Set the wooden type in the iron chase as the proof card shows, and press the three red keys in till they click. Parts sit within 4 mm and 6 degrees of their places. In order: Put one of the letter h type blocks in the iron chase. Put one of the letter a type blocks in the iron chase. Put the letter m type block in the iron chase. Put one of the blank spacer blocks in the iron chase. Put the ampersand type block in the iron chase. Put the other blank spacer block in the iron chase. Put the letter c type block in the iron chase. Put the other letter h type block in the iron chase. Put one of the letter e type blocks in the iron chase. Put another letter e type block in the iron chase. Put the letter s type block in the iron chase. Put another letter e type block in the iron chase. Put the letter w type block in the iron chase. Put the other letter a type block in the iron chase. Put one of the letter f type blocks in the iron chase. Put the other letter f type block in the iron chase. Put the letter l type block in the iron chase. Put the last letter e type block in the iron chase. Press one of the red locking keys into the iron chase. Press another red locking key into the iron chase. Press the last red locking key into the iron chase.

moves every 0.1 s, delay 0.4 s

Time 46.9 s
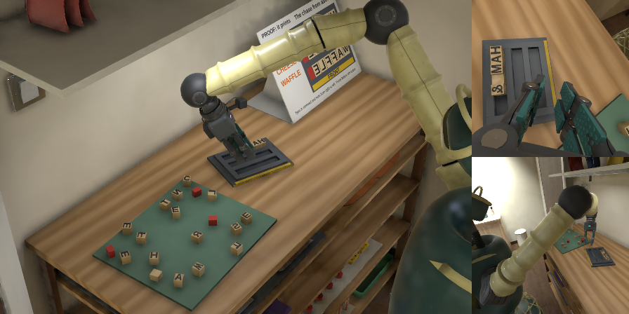C536 R504762609551586504507501400026e587669619

R475500430498537499500e490491476
R470500432498537500500e490491475
R465499435498538500500e490491473
R461500438498539500500e490491471
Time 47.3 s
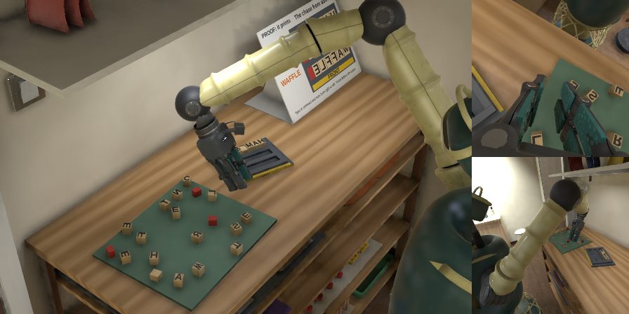C536 R501762582548585481462501408026e582664609

R456501441497540501500
R452502445497541501500
R450504452498542501500
R451506459498540501500
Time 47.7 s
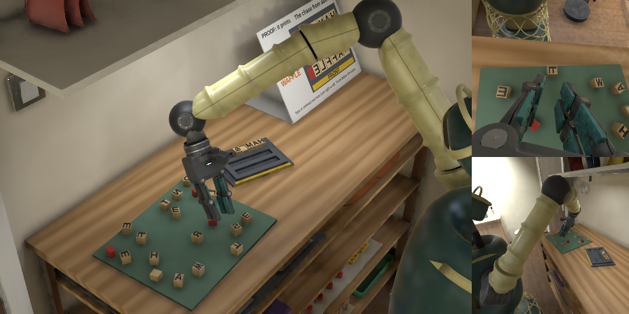C536 R490761552533584457420501440026e577660596

R461506470498533502500
R473506483499523502500
R485504492500513502500
R494501497500506501500
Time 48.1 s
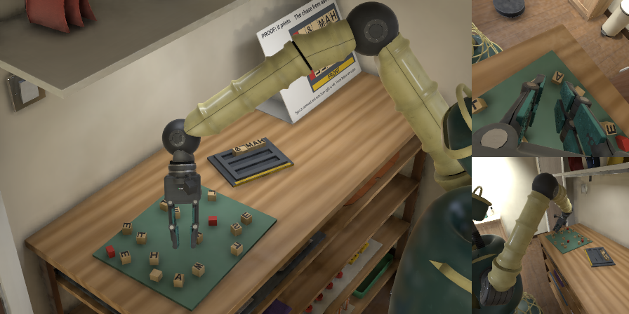C536 R468763525500583444400501503026e572656580

R499500499
hold
R499500500500500501500
hold
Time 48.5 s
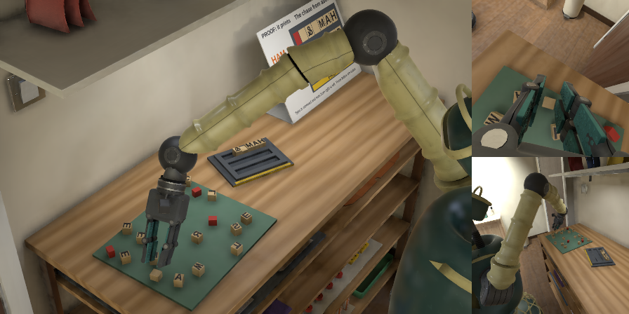C536 R456765516479582447407500537026e569655568

hold
R498505501500500500504
R496510502500499500500
R497514501
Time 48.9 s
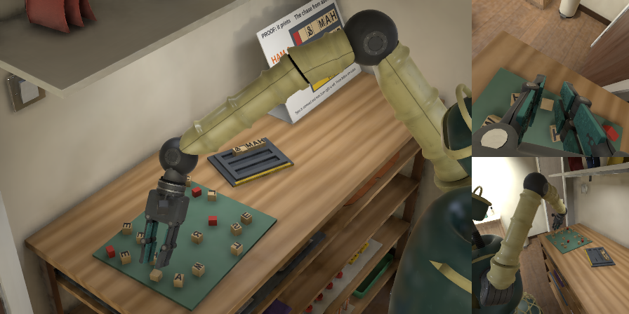C536 R455765516478582447408500539026e569655567

R499514500
R500512500
R500508500
R500504500
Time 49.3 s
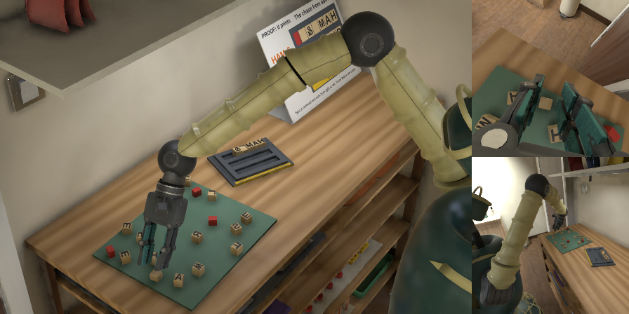C536 R454768516478582447407500538030e567656568

hold
R500500500
hold
R500500500500500500484
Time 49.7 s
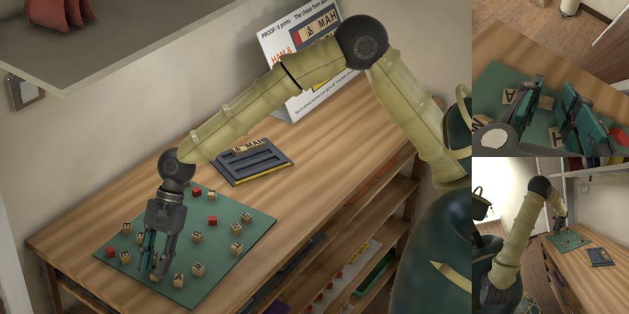C536 R454772516478582447407500538030e565658569

hold
hold
hold
R500498500
R500488500500500500492
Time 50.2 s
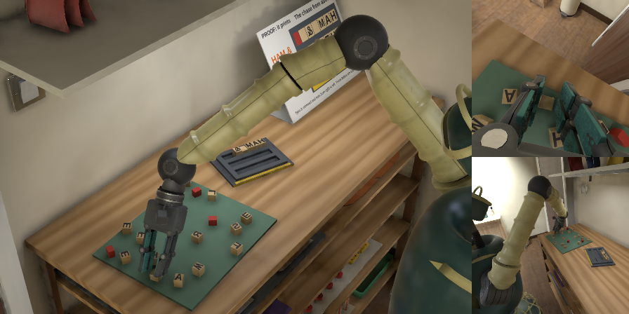C536 R454773516478582447407500538027e565658569

R501478500
R504478501500497500500
R509485504500492500500
R516492510500485500500
R525493516500478500500
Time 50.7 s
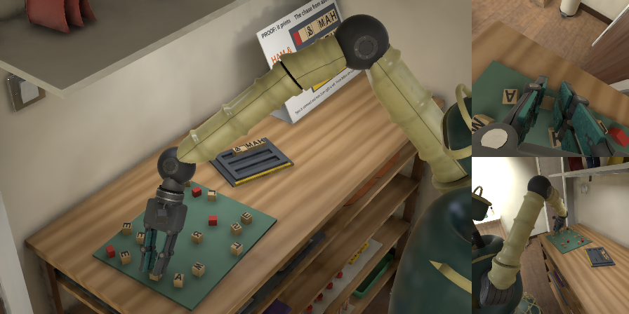C536 R454771516478582447408500538021e566658569

R535494525500470499500e506509540
R543495535500463499500e506513544
R546497546500459499500
R546498552500458499500
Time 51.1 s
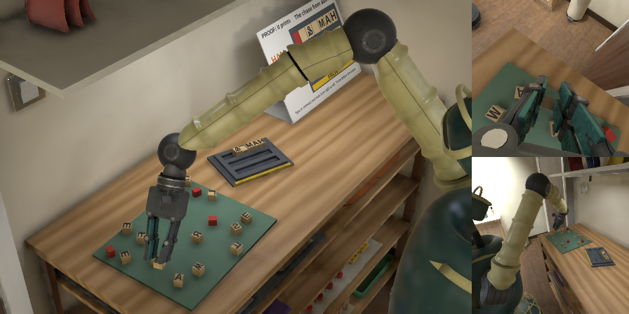C536 R458764518484582445404499527021e569655572

R543499558500458498500
R538500562501459498500
R533500565501460499500e504513528
R529500567501462499500e505513526
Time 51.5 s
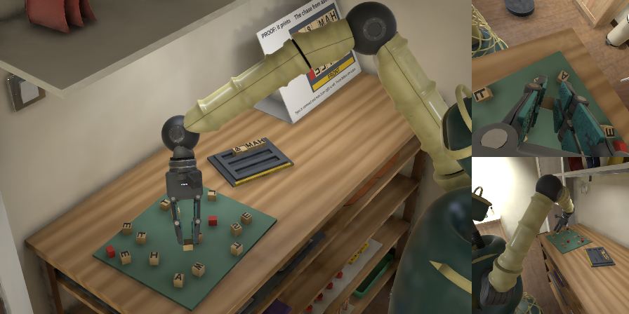C536 R475761533512582444403498477021e573659589

R523501570501463499500e504512523
R518501571502463499500e504512520
R513501571502464499500e504512519
R508501572501465499500e504512518
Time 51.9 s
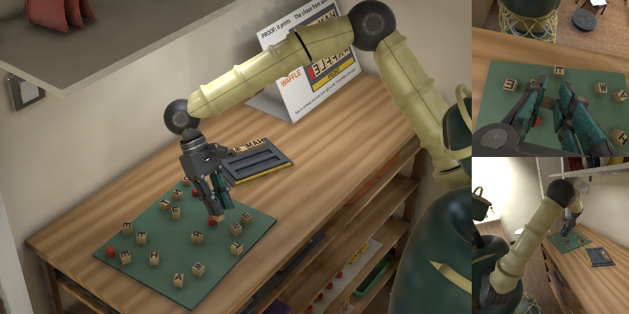C536 R492761559541582461433499426021e576665603

R502502574501464500500e504511517
R498504572502464500500e504511517
R493506568502466500500e503512515
R490506561501470500500e503511513
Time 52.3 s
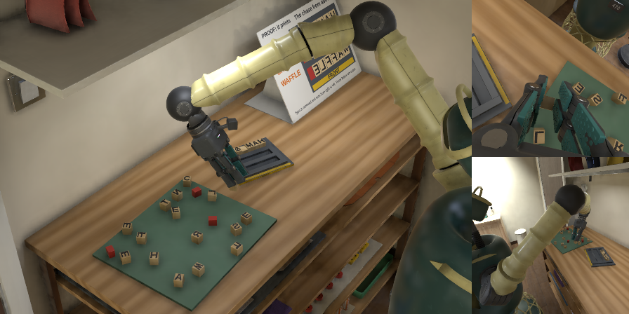C536 R500761589556582487479499402021e579670613

R491506545501477500500e502508509
R494504527502485500500e502504506
R497501512e501501503
Re501499500
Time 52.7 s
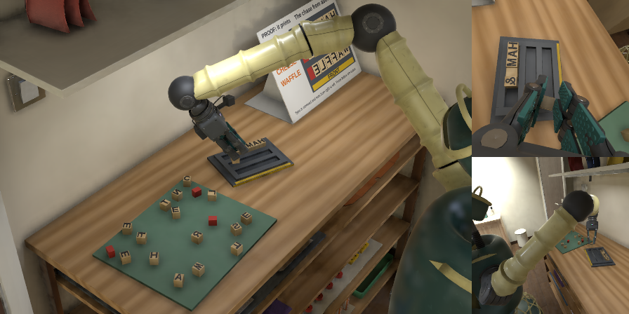C536 R499763620555582516530499405021e581675621

R499501500500499500500
hold
R500500500
R501500500
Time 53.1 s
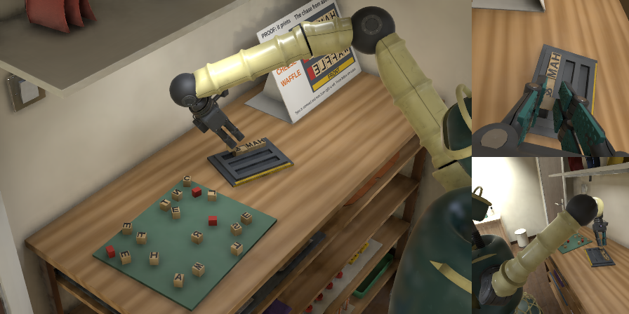C536 R496764633550582529551500414021e581678625

R500506500
R500512499
R500515499
R500513500
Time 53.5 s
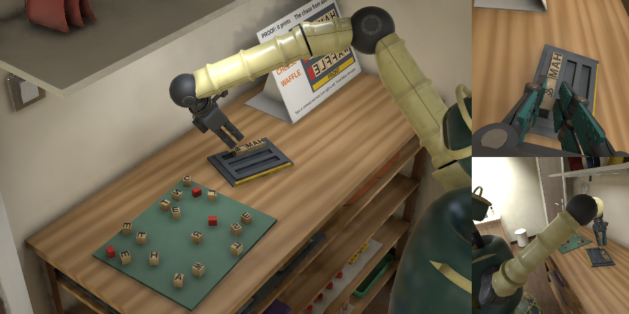C536 R496765633549582530552500414021e581678624

R501509501500500501500
R502506501
R502503501
hold
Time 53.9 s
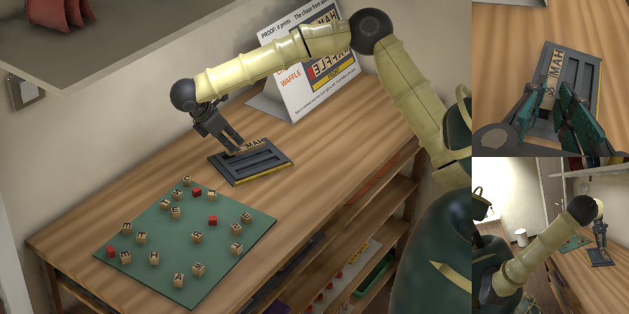C536 R496769633550582530552500414021e580679625

hold
hold
R501500500500500500510
R501500500500500500505
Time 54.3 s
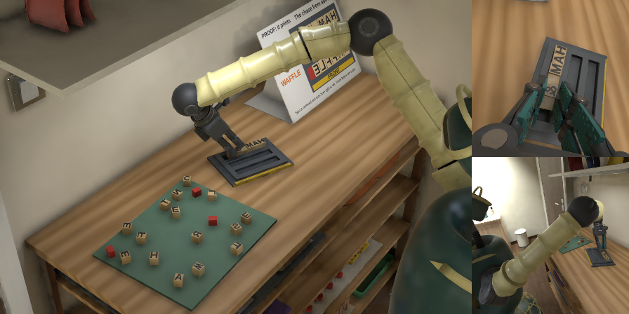C536 R496772634549582530552500414021e580680625

hold
hold
R499498499
R500488500e502498500
R500478499e505494498
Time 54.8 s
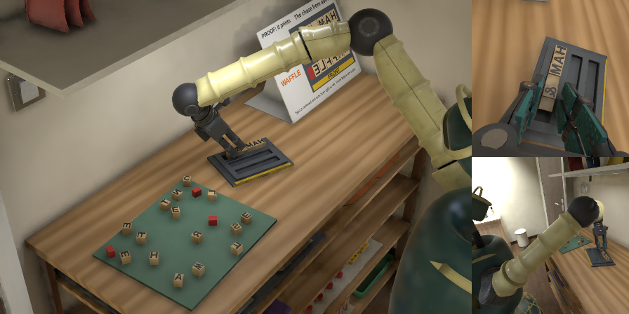C536 R497772634549582529552500414030e581680626

R498478496500502500500e502494496
R493485490500505500500
R485490482500510501500
R478491472499515502500
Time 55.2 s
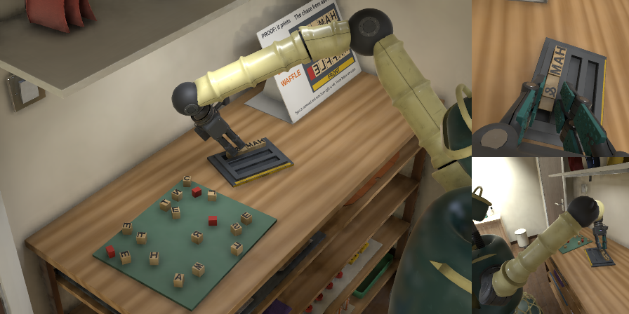C536 R497770634549582530552500414026e581679626

R469494462499520503500e471508481
R461499456499524503500e465514480
R457504455499525503500e463517478
R459507458499523503500e466517478
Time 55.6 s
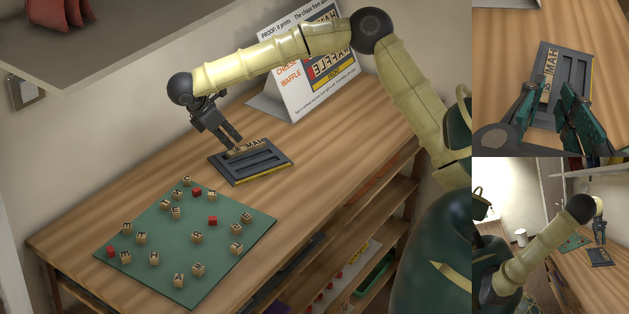C536 R493763630550583525545500411026e579678622

R470508470499517503500e476514484
R482508483500510502500e486510492
R492505493
R497502497
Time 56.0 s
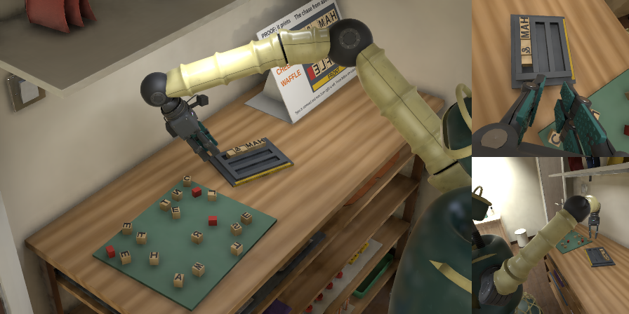C536 R478762612552585507513500401026e565682613

hold
hold
hold
R500500501
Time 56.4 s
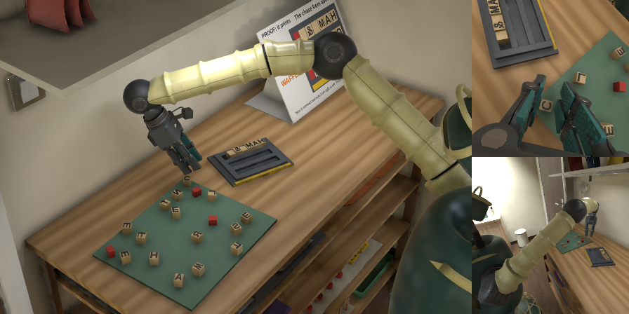C536 R469765603550586498496500400026e557687608

hold
R501500501500501500500
hold
hold
hold
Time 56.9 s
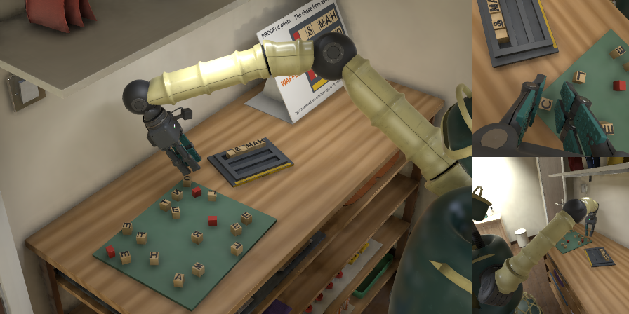C536 R469765603550587498497500400026e557687608

R499505499500500500504
R499511498500501500500
R500514498
R500513499
R501510500
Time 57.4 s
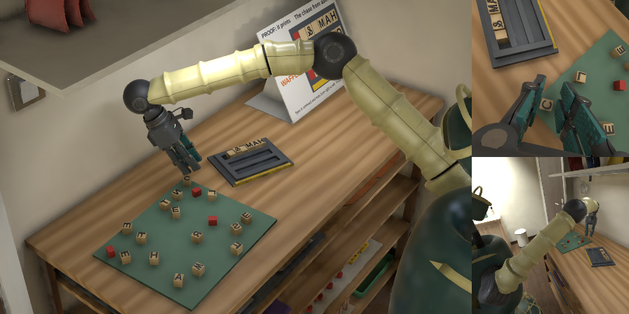C536 R469765603550587498496500400026e557687608

R500508500
R500504500
hold
hold
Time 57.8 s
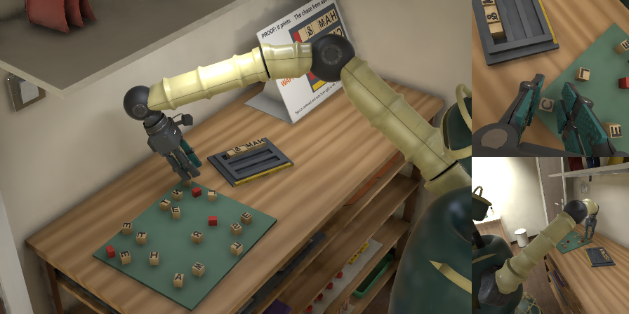C536 R469770603550586498495500400030e556689609

hold
hold
R500500499
R500499498
hold
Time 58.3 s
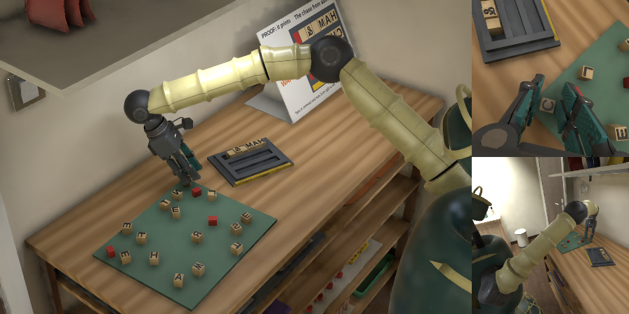C536 R469772603550586498495500400030e556690609

hold
hold
R500500500500500500484
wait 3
R500498500
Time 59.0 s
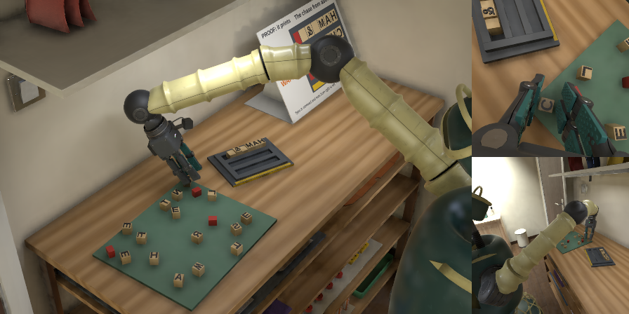C536 R469772602550587498495500400030e556689609

R500489500500500500492
R501479499
R505478498500503500500
R511484497500508500500e513490507
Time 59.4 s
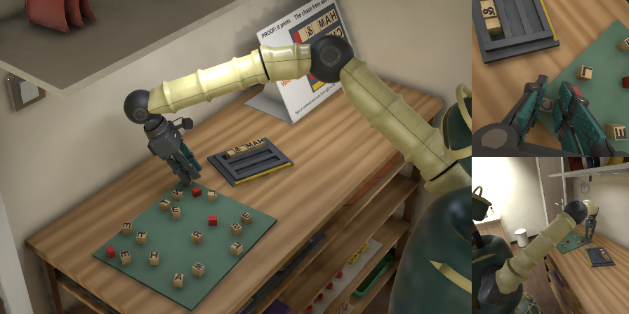C536 R469772602550587498495500400021e556689609

R519490495500516500500e521488514
R527493493499523500500
R534493490499531500500
R538494489499537500500
